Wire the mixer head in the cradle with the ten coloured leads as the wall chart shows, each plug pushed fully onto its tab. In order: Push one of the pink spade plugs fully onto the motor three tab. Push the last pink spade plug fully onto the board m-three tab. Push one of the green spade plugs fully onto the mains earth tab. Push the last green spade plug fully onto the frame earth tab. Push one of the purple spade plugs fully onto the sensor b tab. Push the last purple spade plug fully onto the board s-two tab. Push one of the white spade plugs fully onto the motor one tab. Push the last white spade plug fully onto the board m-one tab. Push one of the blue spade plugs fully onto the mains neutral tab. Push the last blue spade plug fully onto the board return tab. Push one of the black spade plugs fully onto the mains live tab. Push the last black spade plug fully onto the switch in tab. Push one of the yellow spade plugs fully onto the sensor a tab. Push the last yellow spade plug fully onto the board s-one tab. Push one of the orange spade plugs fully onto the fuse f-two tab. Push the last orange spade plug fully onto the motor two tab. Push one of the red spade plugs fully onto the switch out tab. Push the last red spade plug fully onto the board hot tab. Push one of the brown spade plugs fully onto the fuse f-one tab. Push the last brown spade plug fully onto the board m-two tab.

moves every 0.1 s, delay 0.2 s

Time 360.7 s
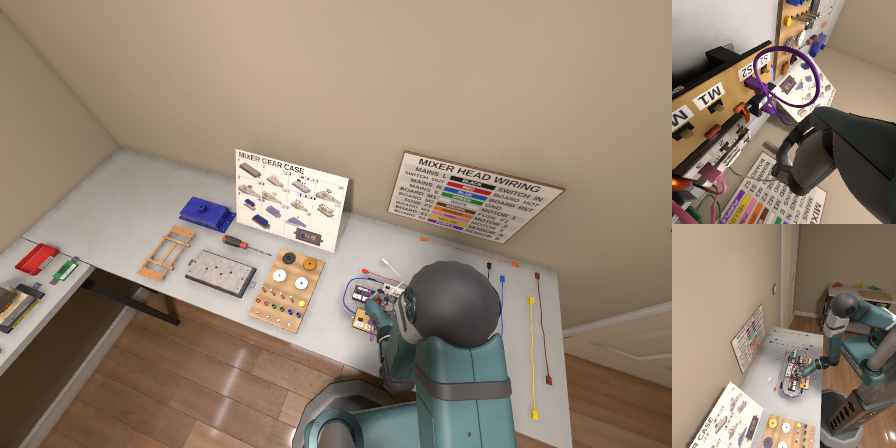C558 R542692311557539573419510558000t518539607i519551609m507545562e536578273 E582558

hold
hold
hold
hold
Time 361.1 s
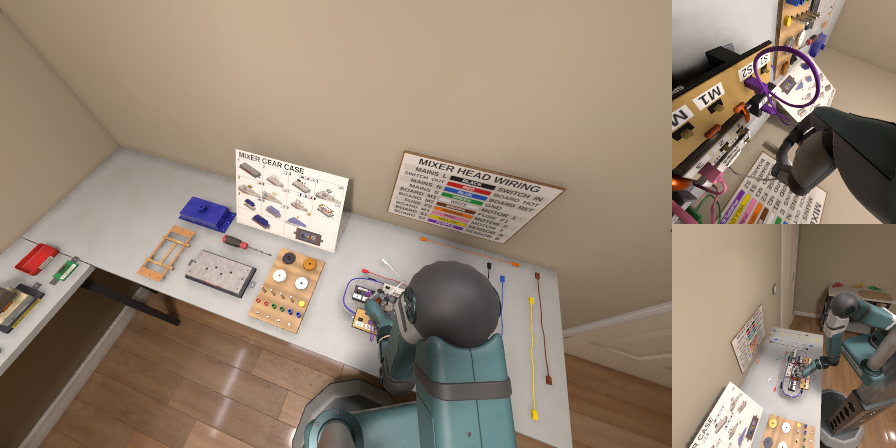C558 R542692311557539573419510558000t518539607i519551609m507545562e536578273 E582558

hold
hold
hold
hold
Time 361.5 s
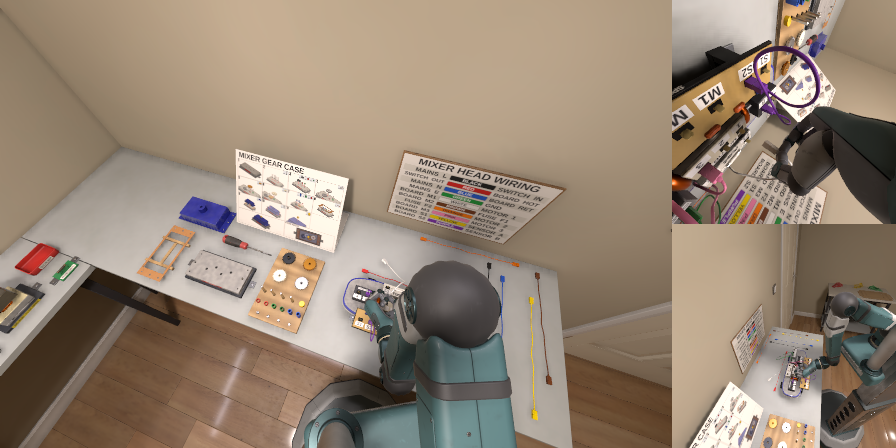C558 R542692311557539573419510558000t518539607i519551609m507545562e536578273 E582558

hold
hold
hold
hold
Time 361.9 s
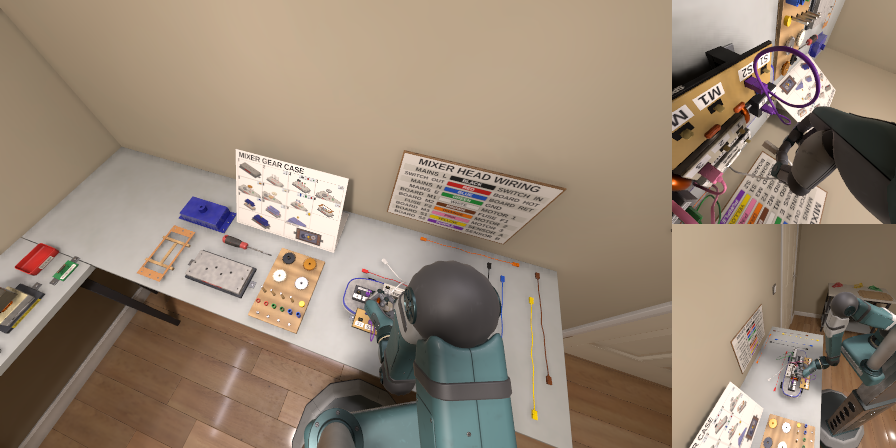C558 R542692311557539573419510558000t518539607i519551609m507545562e536578273 E582558

hold
hold
hold
hold
